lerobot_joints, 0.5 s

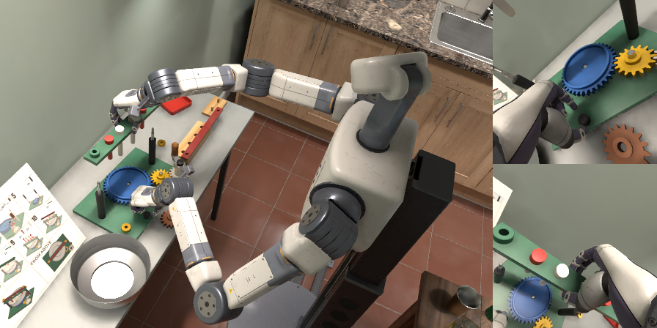R joints 82 4 -70 70 40 -88 62, 679 47 307, 3 -1 -100, 100 -6 3, 35, tips 16 21 124, 24 72 125, 8 72 125, -10 43 56, -22 42 51. L joints 28 24 -43 99 12 -75 41, 569 117 54, 0 0 -100, -100 6 0, 21, tips 16 -22 124, 15 -72 125, 6 -43 74, -10 -40 66, -21 -39 59. Torso joints 765. Base. Camera 154 828 1227, 14 -66 -74, -91 -38 17
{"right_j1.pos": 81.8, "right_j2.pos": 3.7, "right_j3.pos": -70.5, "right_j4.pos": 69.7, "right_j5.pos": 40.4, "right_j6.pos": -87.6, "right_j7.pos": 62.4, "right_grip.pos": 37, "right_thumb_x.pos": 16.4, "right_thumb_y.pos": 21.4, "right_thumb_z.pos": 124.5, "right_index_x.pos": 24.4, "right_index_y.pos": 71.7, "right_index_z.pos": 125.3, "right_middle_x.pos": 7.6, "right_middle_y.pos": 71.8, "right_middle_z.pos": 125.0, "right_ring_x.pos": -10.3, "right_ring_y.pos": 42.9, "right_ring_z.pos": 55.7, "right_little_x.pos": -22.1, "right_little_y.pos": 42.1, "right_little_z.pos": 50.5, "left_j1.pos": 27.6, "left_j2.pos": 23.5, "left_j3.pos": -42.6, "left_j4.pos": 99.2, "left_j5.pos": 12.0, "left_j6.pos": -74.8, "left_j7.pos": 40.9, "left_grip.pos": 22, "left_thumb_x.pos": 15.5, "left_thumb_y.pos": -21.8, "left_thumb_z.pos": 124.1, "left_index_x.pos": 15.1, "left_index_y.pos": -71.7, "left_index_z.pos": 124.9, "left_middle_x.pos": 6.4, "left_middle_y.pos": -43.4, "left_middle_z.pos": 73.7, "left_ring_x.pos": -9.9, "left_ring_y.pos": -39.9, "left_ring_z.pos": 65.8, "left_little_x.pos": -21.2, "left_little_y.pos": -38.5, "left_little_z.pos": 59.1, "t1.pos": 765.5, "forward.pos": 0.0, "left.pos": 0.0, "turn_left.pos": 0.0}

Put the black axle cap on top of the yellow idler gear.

{"right_j1.pos": 81.9, "right_j2.pos": 3.7, "right_j3.pos": -70.4, "right_j4.pos": 69.9, "right_j5.pos": 40.4, "right_j6.pos": -87.8, "right_j7.pos": 62.4, "right_grip.pos": 21, "right_thumb_x.pos": 20.9, "right_thumb_y.pos": 64.6, "right_thumb_z.pos": 106.4, "right_index_x.pos": 21.2, "right_index_y.pos": 48.0, "right_index_z.pos": 117.5, "right_middle_x.pos": 5.7, "right_middle_y.pos": 50.1, "right_middle_z.pos": 115.9, "right_ring_x.pos": -10.5, "right_ring_y.pos": 43.2, "right_ring_z.pos": 55.6, "right_little_x.pos": -21.4, "right_little_y.pos": 41.3, "right_little_z.pos": 51.0, "left_j1.pos": 26.2, "left_j2.pos": 23.0, "left_j3.pos": -43.2, "left_j4.pos": 96.8, "left_j5.pos": 10.6, "left_j6.pos": -71.7, "left_j7.pos": 41.3, "left_grip.pos": 7, "left_thumb_x.pos": 16.6, "left_thumb_y.pos": -35.4, "left_thumb_z.pos": 121.7, "left_index_x.pos": 16.6, "left_index_y.pos": -59.7, "left_index_z.pos": 122.6, "left_middle_x.pos": 6.4, "left_middle_y.pos": -43.3, "left_middle_z.pos": 72.6, "left_ring_x.pos": -9.9, "left_ring_y.pos": -40.8, "left_ring_z.pos": 64.7, "left_little_x.pos": -21.4, "left_little_y.pos": -39.4, "left_little_z.pos": 58.0, "t1.pos": 765.6, "forward.pos": 0.0, "left.pos": 0.1, "turn_left.pos": 0.0}
